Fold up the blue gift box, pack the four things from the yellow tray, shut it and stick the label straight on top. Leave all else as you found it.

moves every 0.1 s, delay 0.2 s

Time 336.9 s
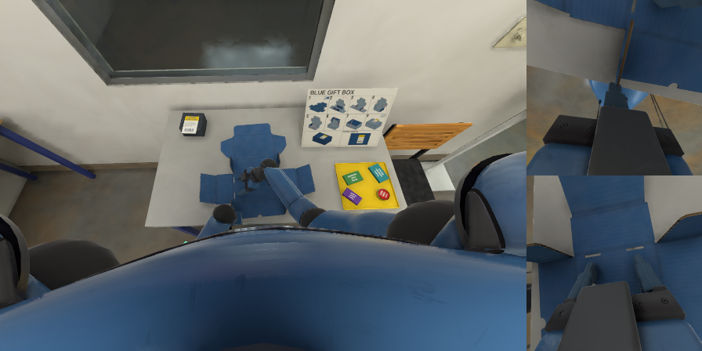C566 R469726337438578494490500600071e538646276 L465723293499600509600500509000e431646218 E494566

L498482514
L497481516
L497482520
L497484525
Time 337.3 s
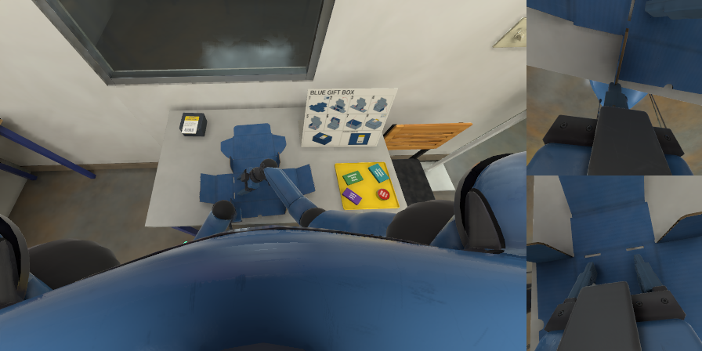C566 R468726337438578494490499600070e538646277 L464715297499600508600500509000e433646220 E494566

L497488527
L497491529
L497496530
L497500530
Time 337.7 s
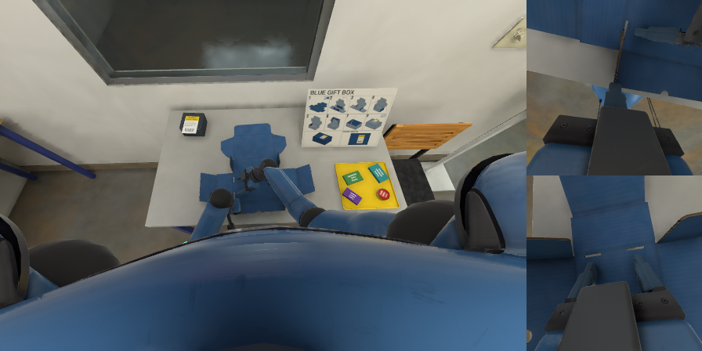C566 R468726337438578495491499600070e538646277 L463709304499600508600500509000e437648227 E494566

L496505529
L496509527
L496509521
L497506513
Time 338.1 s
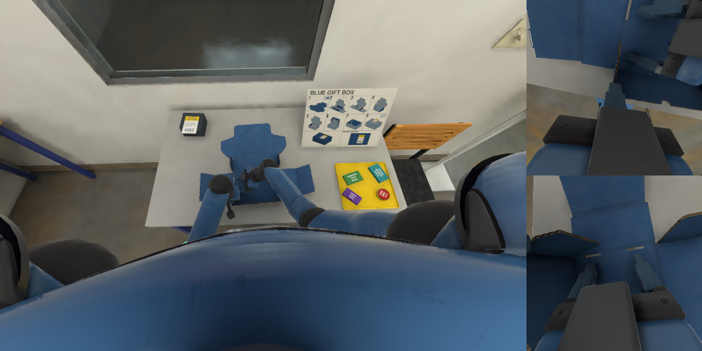C566 R468726337438578495491499600070e538646277 L463708317499600509600500509000e441650236 E494566

L497495504
L494481496
L492479506501500500500
L492491531503500501500
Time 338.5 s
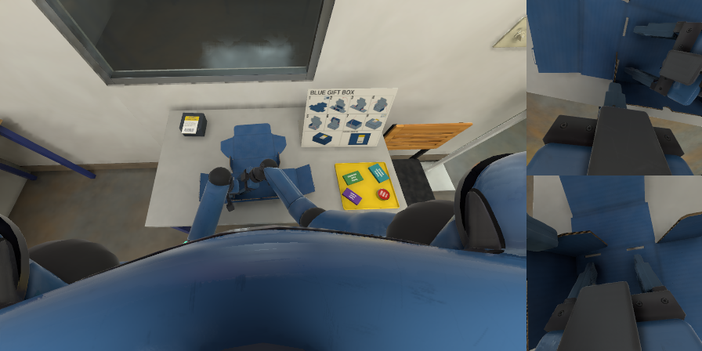C566 R468726337438578495491500600070e538646276 L462706320499600508600500509000e442650237 E494566

L493501551504500501500
L494504556505500500500
L494504555505500500500
L494504554505500501500
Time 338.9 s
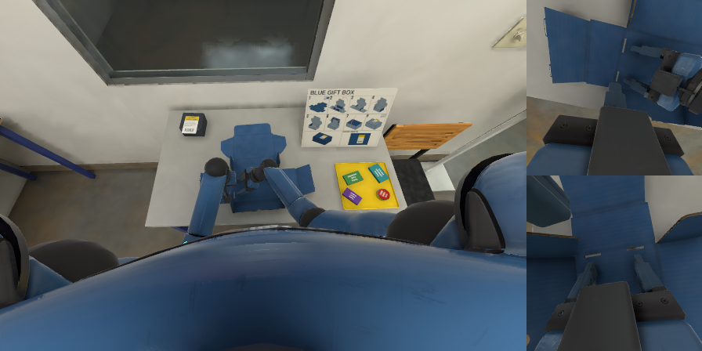C566 R468726337438578495491500600070e538646276 L459702334498599513600500509000e445650251 E494566

L494504554506500501500
L493504554506500500500
L495506554505500500500
L498510553
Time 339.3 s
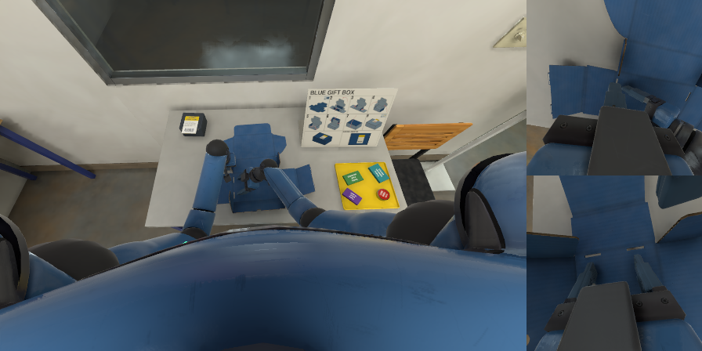C566 R468726337438578495491499600070e538646276 L457704358498598521600500509000e447646269 E494566

L500518543502500500500
L501527527
L501532512
L500533503
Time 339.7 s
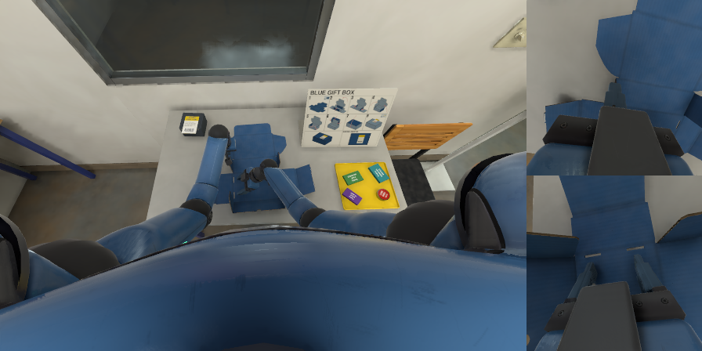C566 R468726337438578495491500600070e538646276 L456710378498597525600500509000e448639287 E494566

L500526498
hold
L500506498
hold
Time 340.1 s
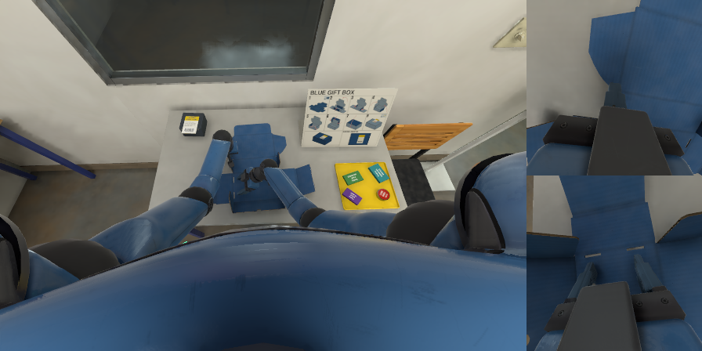C566 R468726337438578495491500600070e538646276 L456721380498597526600500509000e449637290 E494566

hold
L501496493
L502488488499501500500
L502484484
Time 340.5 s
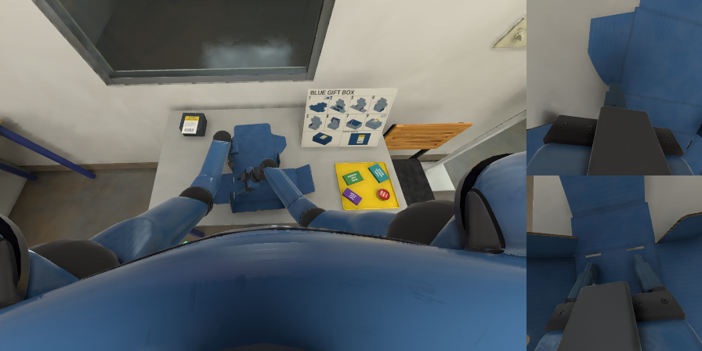C566 R468726337438578494491500600070e538646276 L457720379498597526600500509000e449637289 E494566

L501484483499500500500
L501488480
L501491476
L502494474
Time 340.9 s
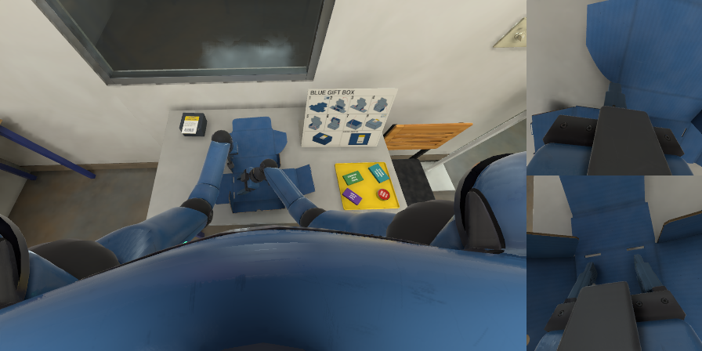C566 R468726337438578494491500600070e538646276 L457712374498596527600500509000e448642279 E494566

L502497473
L501501473
L501504473
L501507473
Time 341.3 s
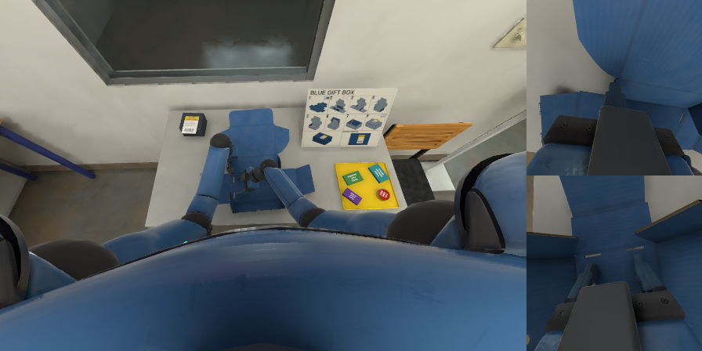C566 R468726337438578494491500600070e538646276 L458707365498596527600500509000e447646270 E494566

L501509473
L501513475
L501515478
L500516484
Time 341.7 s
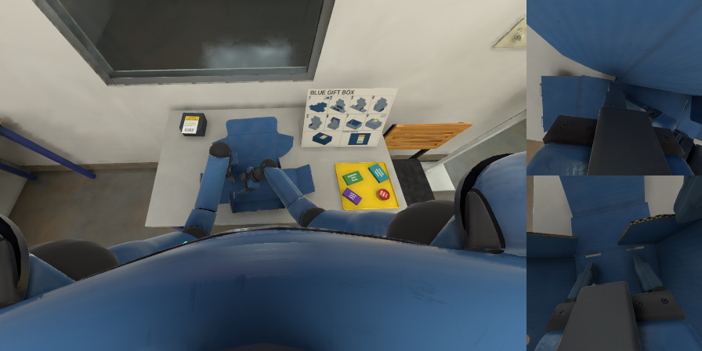C566 R468726337438578495491499600070e538646277 L459707354498596526600500509000e446649260 E494566

L500516491
L499516492
hold
hold
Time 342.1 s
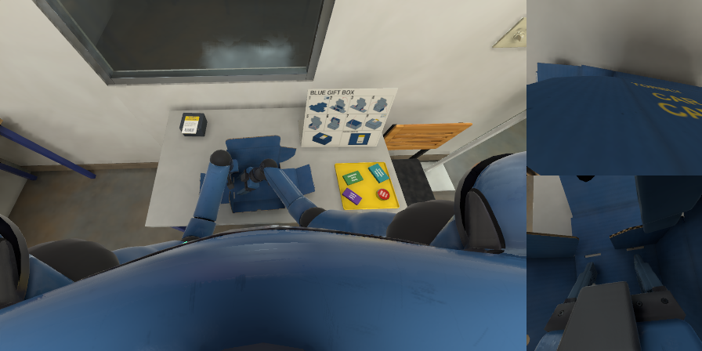C566 R468726337438578495491499600070e538646277 L460709350497596528600500509000e446649256 E494566

R506495500
R513481501500501497505
R520473500501501493500 L499516492
R526478493501500488509
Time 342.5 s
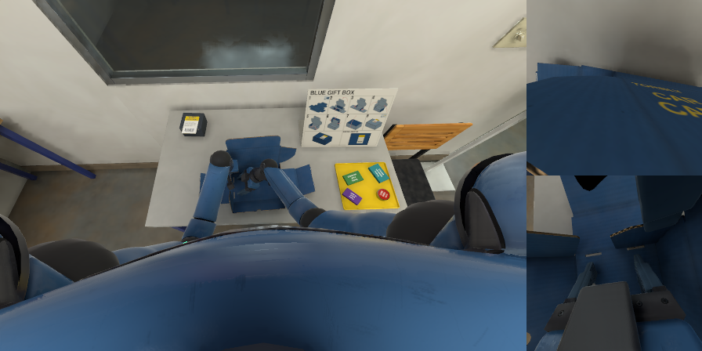C566 R471724336439579494491500600071e541647273 L460709350498596528600500509000e446649255 E494566

R526485489501500484500
R525490487501500483507
R525492487501500482500
R526493488502500482505
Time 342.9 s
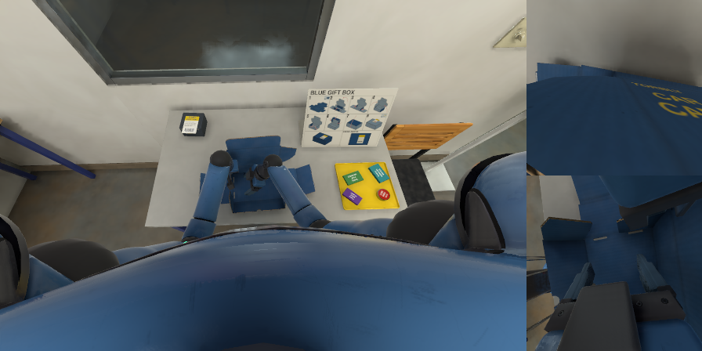C566 R481715333455589496491500600084e544649265 L460709350498596528600500509000e446649256 E494566

R526492488502500482500
R527492488501500482505
R530493487501500483500
R535496486501500484500
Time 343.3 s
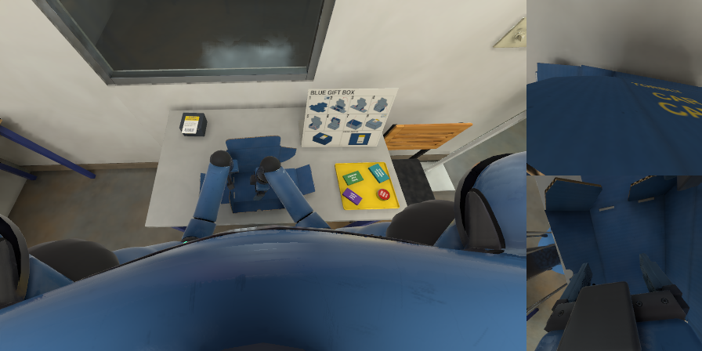C566 R493711327480598499491499600094e547650260 L460709350498596528600500509000e446649256 E494566

R541503488500500489500
R544509491500500495500
R542509496
R536504502
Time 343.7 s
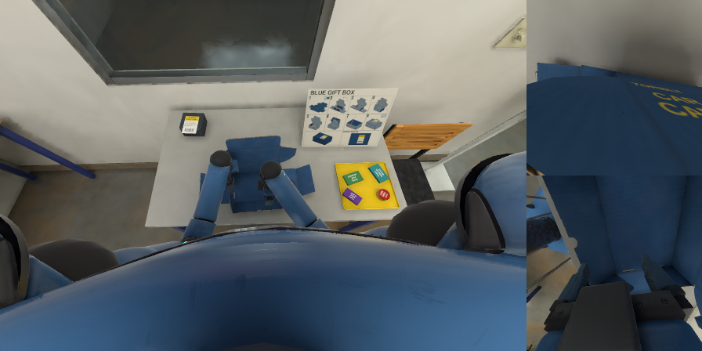C566 R509711321499600500491500600094e552650251 L460709350498596528600500509000e446649256 E494566

R522496511
R508490518500500499489
R500490523
R498493525500500500482
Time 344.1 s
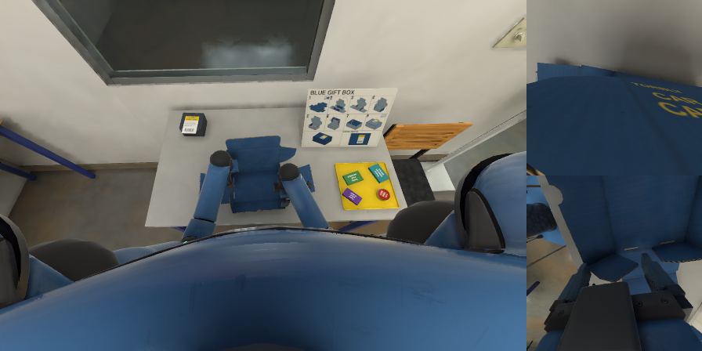C566 R522711323499600500491500600095e552650250 L460709350498596528600500509000e446649256 E494566

R497497526
R497500526
R497505526
R497508525
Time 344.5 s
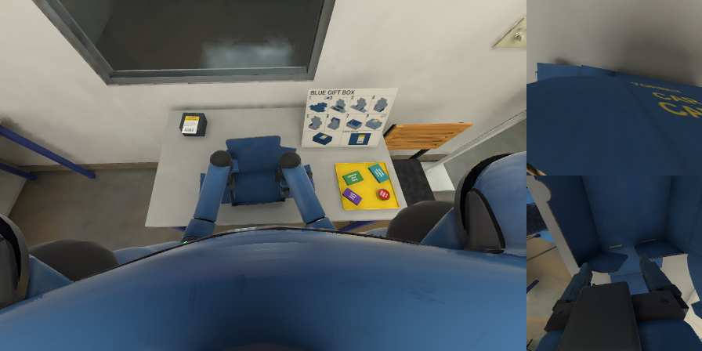C566 R522708333500600499491501600077e548650260 L460709350498596528600500509000e446649256 E494566

R498511518
R499511509
R499512506502501500500
hold
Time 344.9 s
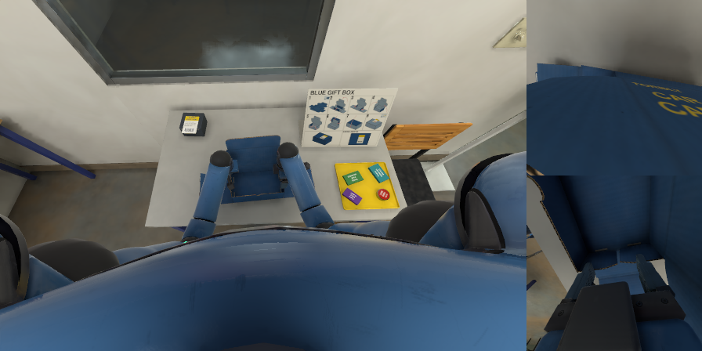C566 R521710341500600499491501600077e546649267 L460709350498596528600500509000e446649256 E494566

hold
hold
L497503492
L493491488
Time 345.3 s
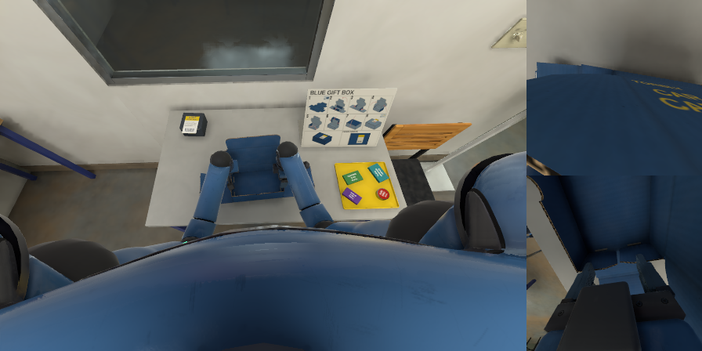C566 R521710342501600499491501600077e546649268 L460709351498596528600500509000e446649257 E494566

L480481491500500496500
L468481491503500491500
L460490490504499488500
L456497491504499487500
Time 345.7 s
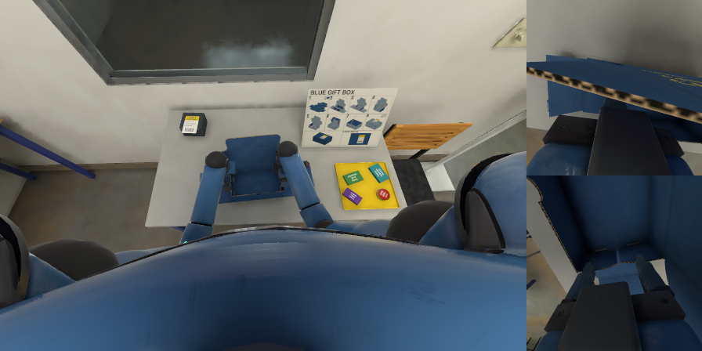C566 R521709342500600499491501600077e546649267 L454703344502596527600496509000e444650249 E494566

L454503492504499487500
L455509493504498487500
L457515493504497487500
L459519493504496486500
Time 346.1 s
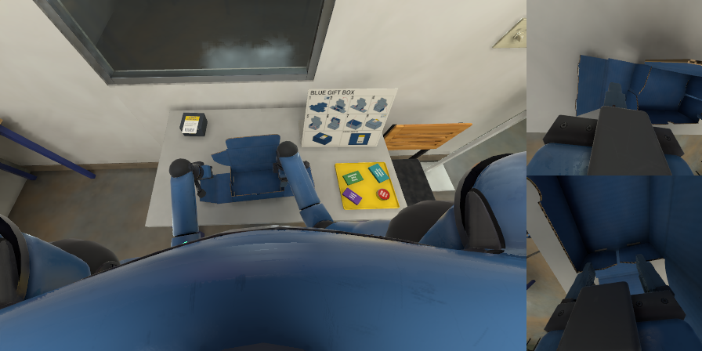C566 R521709342500600499491501600077e546649267 L434702340521592533596475509000e443650244 E494566

L464525492505496486500
L471530493506497487500
L486529497505498489500
L501524501505499491514
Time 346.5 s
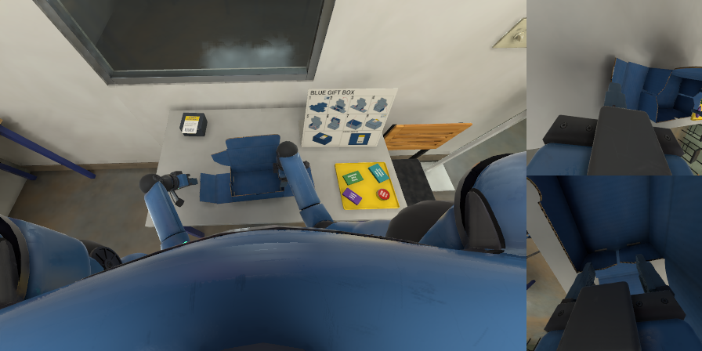C566 R521709342500600499491501600077e546649267 L417711336539582542588453511000e440650248 E494566

L513521502503500494506
L519518503500500496518
L521510504500500494500
L519502504500500491523
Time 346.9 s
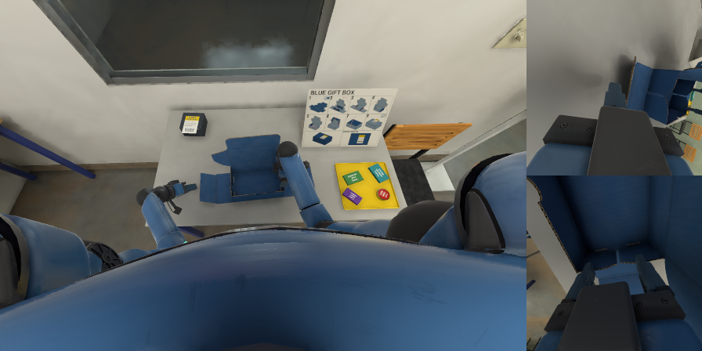C566 R521709342501600499491501600077e546649267 L420722335549573547580441508014e438650251 E494566

L517498504501500490500
L517498504501500490540
L521499504500500489531
L525499505500500488521
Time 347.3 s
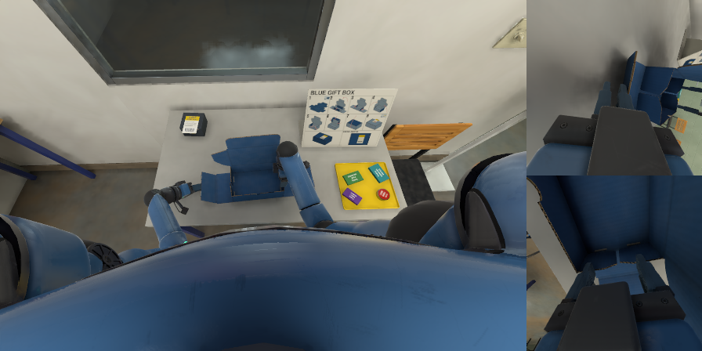C566 R521710342501600499491501600077e547649268 L426721336558566549572431507030e437650252 E494566

L524498505501500489500
L524500505501500491500
L516501504500500495500
L506501503500500498500
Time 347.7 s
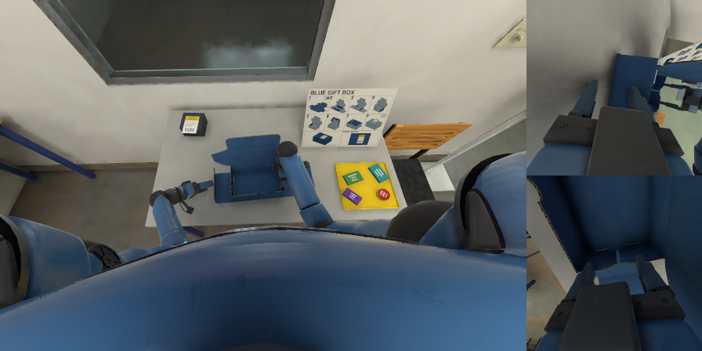C566 R521709342501600499491501600077e546649268 L436720337568555549560420507058e438650252 E494566

hold
hold
L509501504
L518501506
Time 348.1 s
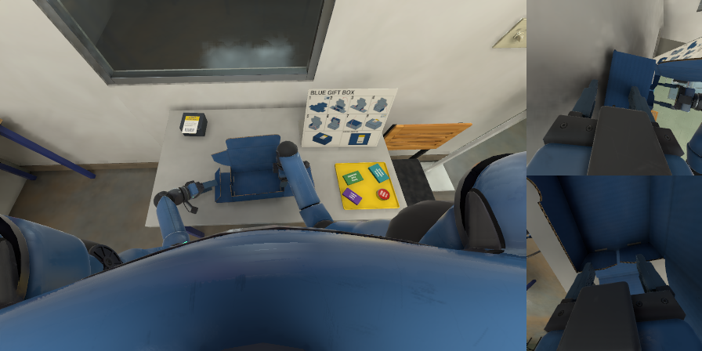C566 R521709342501600499491501600077e546649268 L438720337569552549557418507058e438650252 E494566

L519496506
L516490506500499500500
L515486505
L515485505500500500500
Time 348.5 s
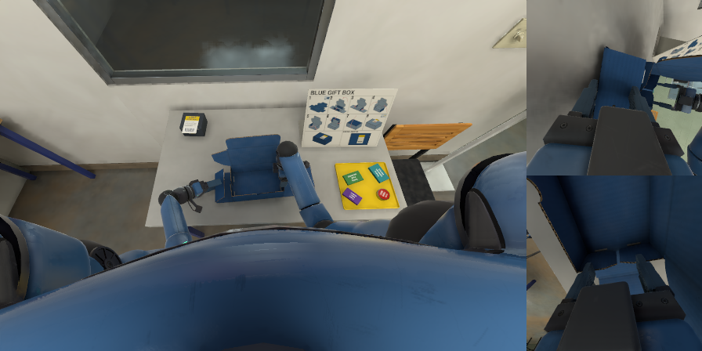C566 R521709342501600499491501600077e547649268 L445718339569553550558418507059e441650249 E494566

L516487505500500502500
L519491505499500504497
L522496506498500507500
L524501505498500509493
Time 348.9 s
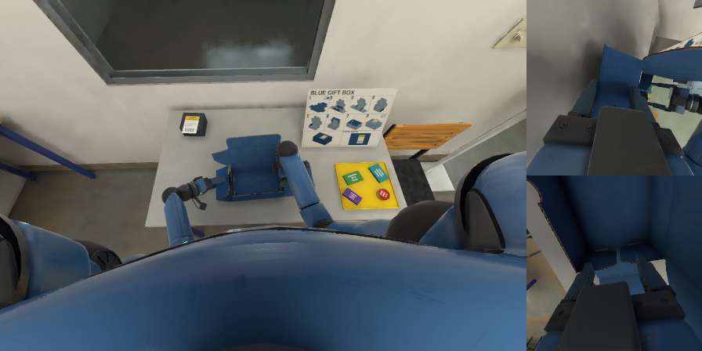C566 R521709342501600499491501600076e547649268 L451712340567554550559420507059e444650244 E494566

L523503505499501512500
L522505504498501515495
L516508504498500516500
L512511503498500516492
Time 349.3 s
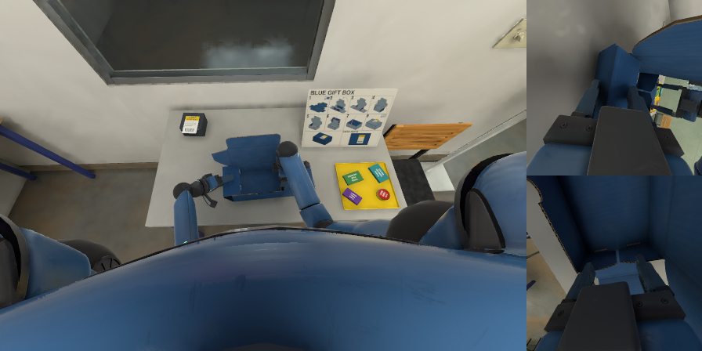C566 R521709342501600500491500600076e546649268 L461712341558566548572431508049e445650238 E494566

L508513502498500516493
R500512501 L505513502497500516490
L502513502497500516500
L499511502497500516483
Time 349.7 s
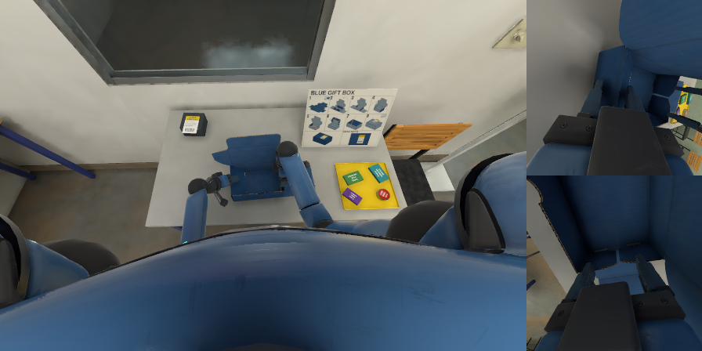C566 R521709342501600499491501600077e547649268 L464715341538580547587452510042e444650237 E494566

L495509502498500516500
R501511501 L493507502498501516490
R500505501 L494510502498501516500
R501500501 L493515502497500517507
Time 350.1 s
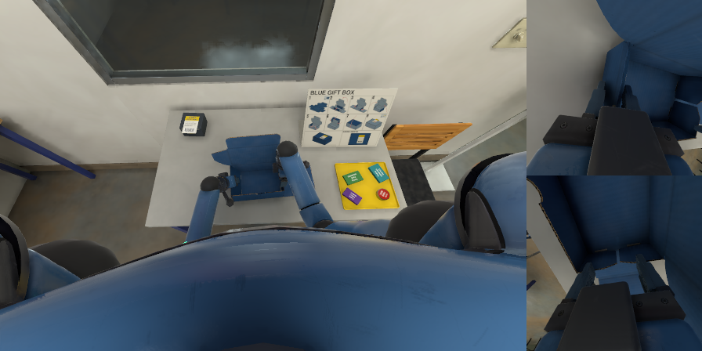C566 R521709342500600499491501600077e546649268 L463718341517588544596476511028e443650239 E494566

R500499501 L491517501497499517500
R499500500 L492514500498500515500
R499500499 L495508499499500509500
L497505498
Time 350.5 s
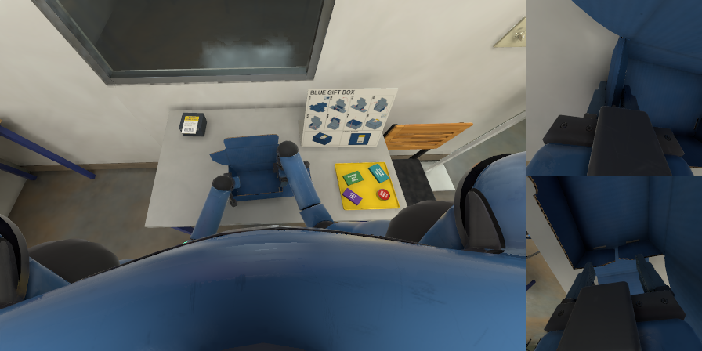C566 R521709341500600500491500600076e546649265 L460723340495591541599500511035e443650241 E494566

hold
L498505499500500501490
L499505499500500500490
L499505499500500500490
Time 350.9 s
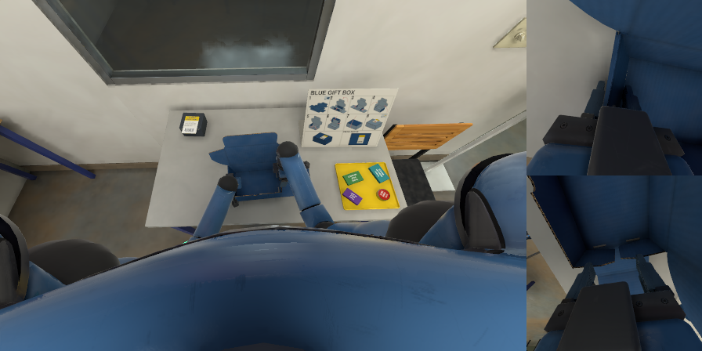C566 R521709341500600500491500600076e546649266 L460724341491591540599505511035e444650243 E494566

hold
hold
L498504500501499501490
L498504500501499502490
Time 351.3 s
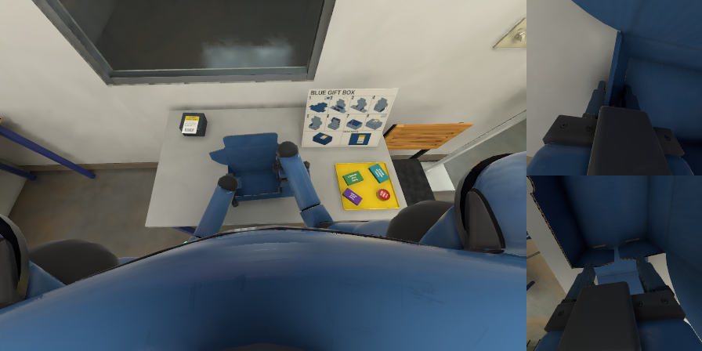C566 R521709341500600500491500600076e547649266 L460724341492591540599504510030e444650243 E494566

L499504500501500502490
hold
L499504500501499501490
L499504500501499501490
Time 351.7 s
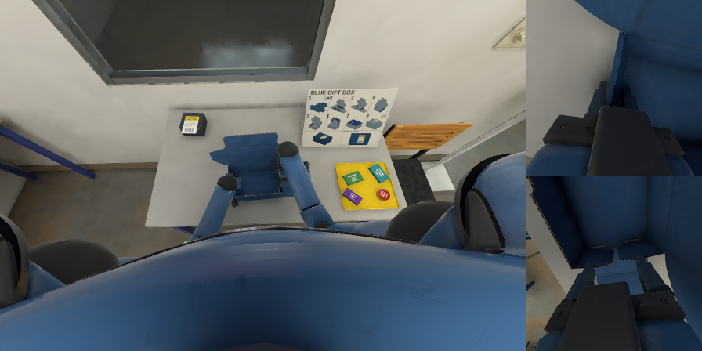C566 R521709341500600500491500600076e547649266 L460724341492591540599505510025e444650243 E494566

L499504500501499502490
L499504500501500502490
L499504500501500502491
L499504499501499503492
